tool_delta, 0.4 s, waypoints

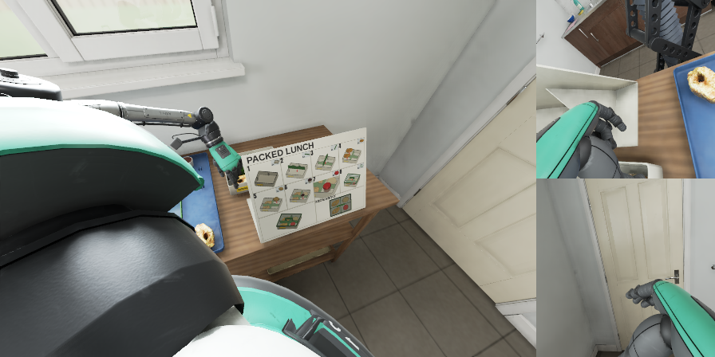R 424 79 175, 10 60 79, 95 -30 11, 96, tips 15 -12 123, 21 106 124, 4 106 125, -13 107 122, -28 104 102. L -143 483 420, 0 100 4, -72 -3 70, 43, tips 15 -7 124, 15 -86 125, 6 -43 74, -10 -40 66, -21 -39 59. Base. Head 40 48. Camera 1455, -1 75 66, 100 1 0

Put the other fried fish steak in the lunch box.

R500500500 L571475498499499551501t500500500i500500500m500500500r500500499l500500500 B500500500
